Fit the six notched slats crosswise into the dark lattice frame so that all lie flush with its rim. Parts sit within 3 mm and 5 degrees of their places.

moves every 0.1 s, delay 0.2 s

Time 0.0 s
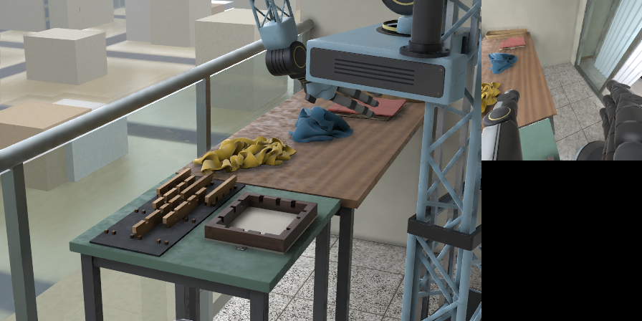C519 R572628766562550561570500429152t500408676i530590678m500590678r470590678e502482715

hold
Ri500503499r500503499
Ri500513494r500513494
Ri500520490r500520490
Ri500528483r500528483
Ri500522485r500522485
Ri500512491r500512491
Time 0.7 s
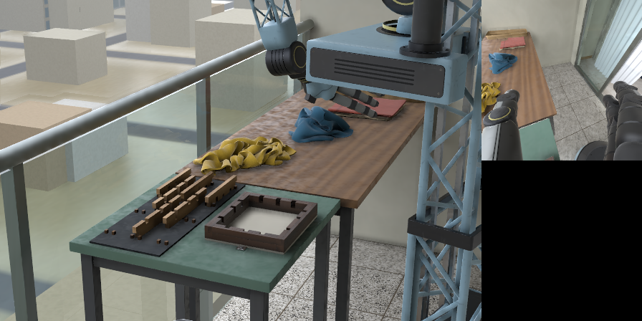C519 R572628766562550561570500429152t500408676i530610669m500590678r470610669e502482715

Ri500506494r500506494
hold
hold
R495502499499500500500t500504500m500497500
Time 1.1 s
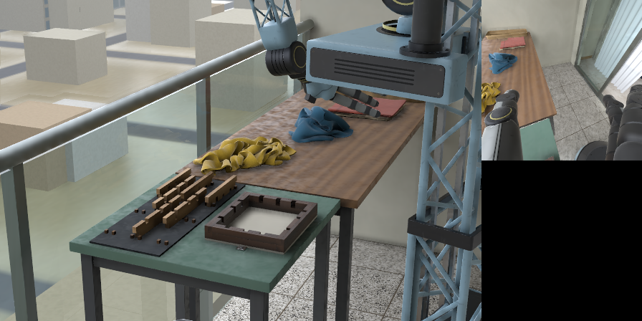C519 R572628766562550561570500429152t500407676i530621660m500590678r470621660e502482715

R488504497498499501500t500507500m500493500
R478508496497498502500t500510500m500490500
R471511494495497503500t500510500m500490500
R465514492494497503500t500510499m500490499
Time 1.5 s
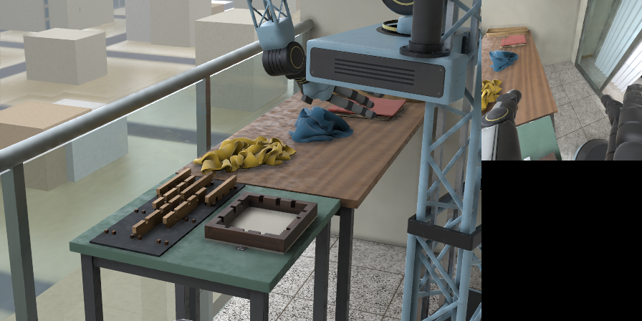C519 R565631765560553560572499430142t500416676i530619662m500581679r470619662e501481714

R461516492494497504500t500508499m500490499
R459518492493497504500t500507499m500489499
R459518492493496504500t500506500m500489500
R460518492493496504500t500507500m500489500e499502499
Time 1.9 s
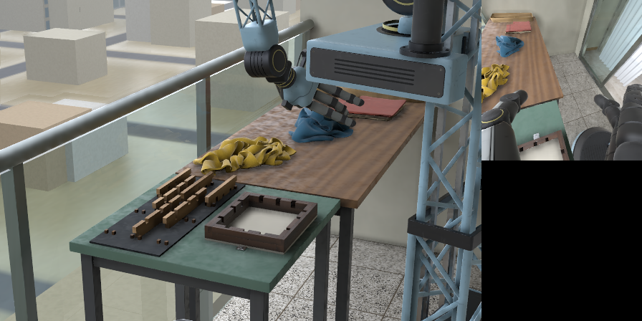C519 R551637762555560558574497433122t500425676i530619662m500570678r470619662e499481711

R460518492493497504500t500507500m500489500e500503502
R460519492493497504500t500508500m500489500
R459520492493497503500t500509500m500489500
R459520492493497503500t500509500m500488500
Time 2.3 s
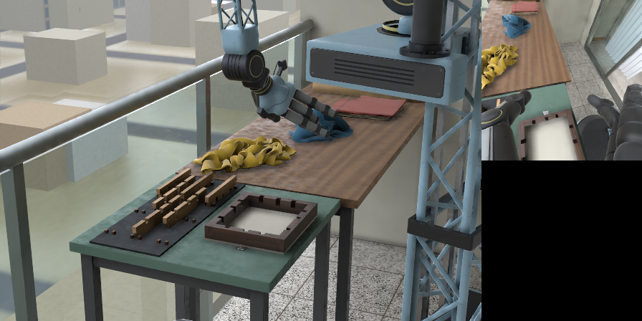C519 R531646757548569554578493438098t500433676i530619662m500555678r470619662e498483711

R459520492493496504500t500509500m500488500
R460520492492496504500t500509500m500488500
R460520492493497503500t500509500m500488500
R459520493493497503500t500509500m500488500
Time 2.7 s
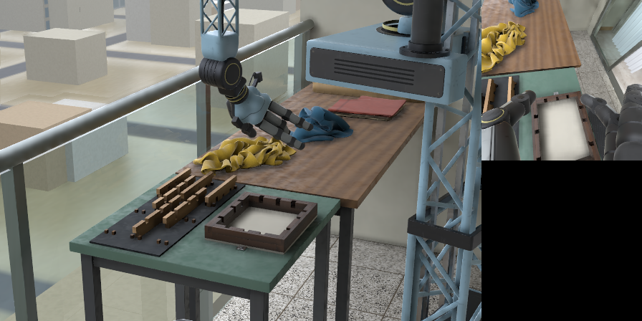C519 R515654754544576549581491442078t500442676i530619662m500543678r470619662e496487712

R459520492492497503500t500509500m500488500
R460520493492497504500t500511500m500489500e502515513
R460521493493497504500t500512500m500489500e501518513
R459521492493497503500t500512500m500490500
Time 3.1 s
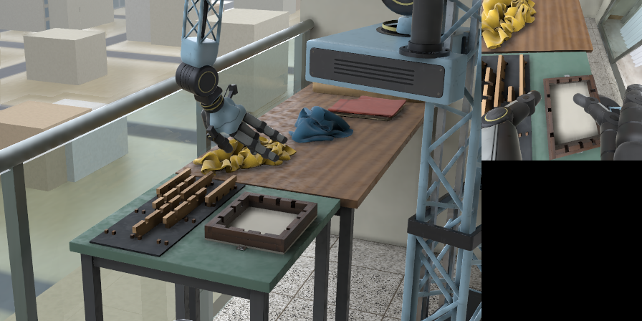C519 R497663750539582542584488447053t500452676i530619662m500529678r470619662e496494716

R459521492493497503500t500512500m500496500
R459521492493497503500t500512500m500497500
R460522492492497503500t500512499
R459522493492498503500t500512499
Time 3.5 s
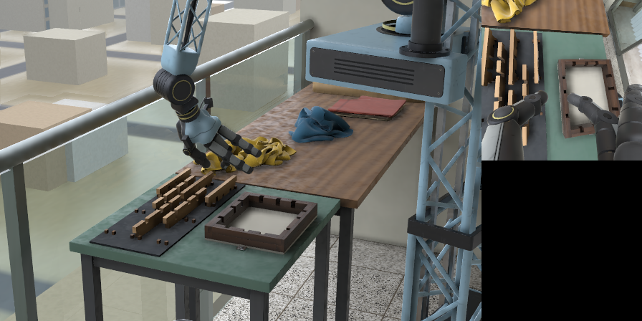C519 R479672746535587535586485451032t500465676i530619662m500521678r470619662e495503720

R459523493493498503500t500503499m500495499r500505495
R459523492493497502500t500510497i500502498m500481493r500502498
R459524492493497502500t500501500i500506495m500500501r500506495
R461523493493497503500t500503501m500505502
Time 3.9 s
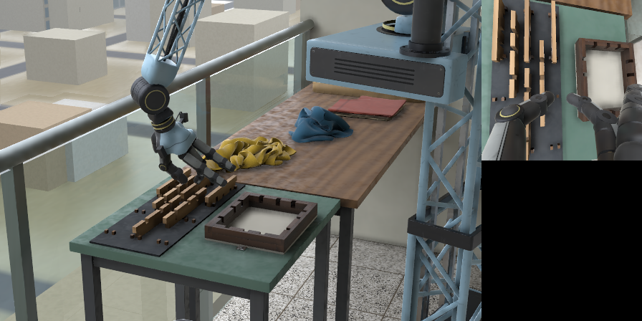C519 R461682742532591526588482456016t500474675i530619662m500514676r470619662e494517724

R464522493493498503500t500501502
R470519495495498502500t500502500i500502498m500498499r500502498
R477515496496498502500t500502500i500501499m500502500r500501499
R485509497
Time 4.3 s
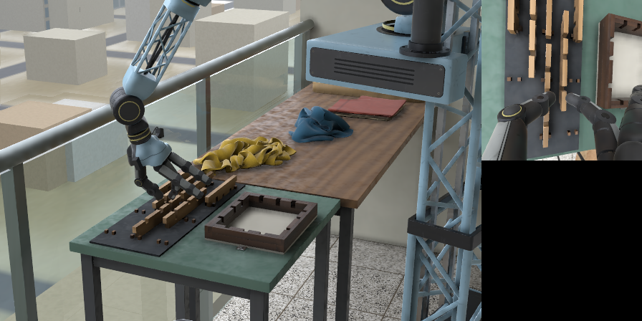C519 R446692739530594518590479461017t500477676i530624658m500517678r470624658e493532725

R495504499499500501500
hold
hold
R500501501
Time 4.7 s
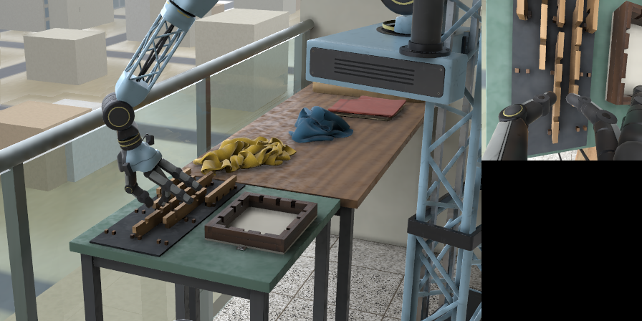C519 R442694738529594516590479462017t500479676i530625657m500519678r470624657e492537725

R500507504500500501500
R501513507500501502500
R502517506
R501516503t500501500m500499500
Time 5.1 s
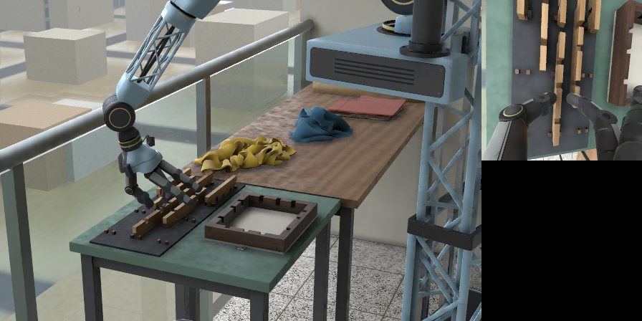C519 R442697740528595516590480461017t500479676i530625657m500519678r470625657e493539725

R500511500t500504500m500496500
R500506499
R500502500t500504500m500495500
Rt500504500m500495500
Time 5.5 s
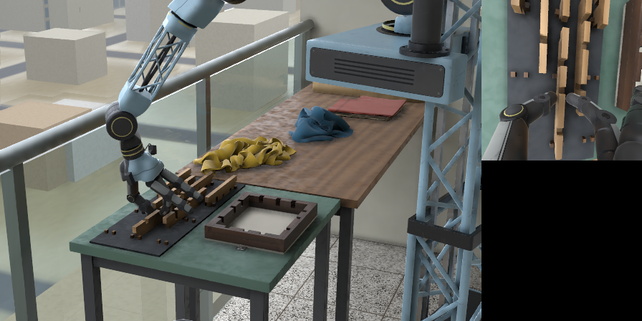C519 R442702740527595516590480461011t500482676i530625657m500516678r470625657e493544725

Rt500499500m500499500
R500499500t500509496i500497502m500485493r500497502
R500496500t500519491i500494505m500470484r500494505
R500491500t500527486i500493506m500461476r500493506
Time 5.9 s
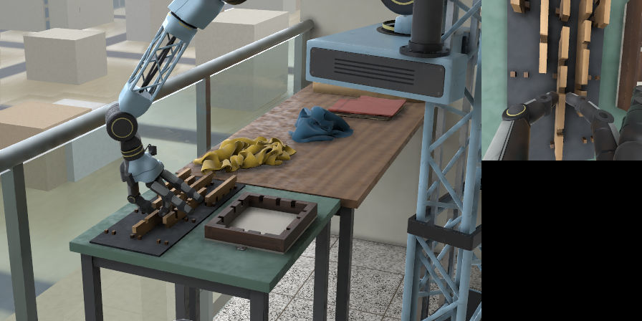C519 R442702740527595516590481461008t500482676i530624658m500514678r470624658e493544725

R500483500i500492506m500463478r500492506
R501477500i500492506m500463478r500492506e503482506
R500476501i500492506r500492506
R500480500i500492505r500492505
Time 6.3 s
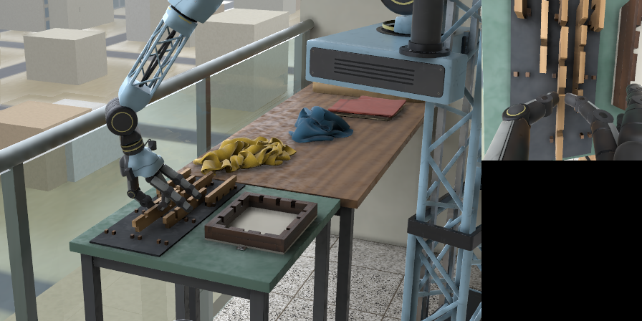C519 R442696740527595516590481461005t500484675i530615665m500513677r470615665e493537726

R500488499i500492505r500492505
Ri500492505r500492505
Ri500492505r500492505
Ri500492504r500492504
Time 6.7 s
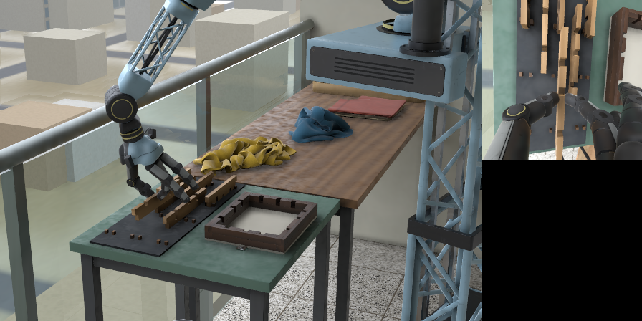C519 R442690740527595516590481461005t500484675i530604672m500513677r470604672e494532727

R501500500
R509497499500500499500
R520495499i500497501r500497501
R531493498500500498500
